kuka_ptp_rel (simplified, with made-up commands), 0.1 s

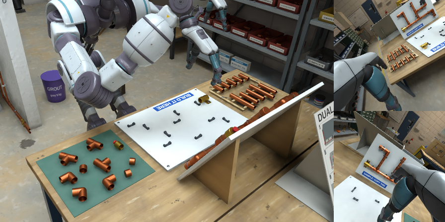R joints 112 15 -42 98 39 -115 49, 808 2 1075, 0 0 -100, 100 0 0, 119, tips 21 -14 152, 29 130 154, 6 126 155. L joints 15 67 69 135 88 -105 25, 427 498 1047, 0 0 -100, -100 0 0, 85, tips 21 14 152, 22 -129 153, 9 -55 93. Torso joints 277. Base. Camera 1481 -783 1607, -61 55 -57, 65 76 4

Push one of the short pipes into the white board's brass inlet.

R: GRIP(90.6)
R: SET_index({index_x -1.7, index_y 0.1, index_z -1.1})
R: SET_middle({middle_x 2.0, middle_y -20.5, middle_z -27.8})
L: GRIP(85.3)
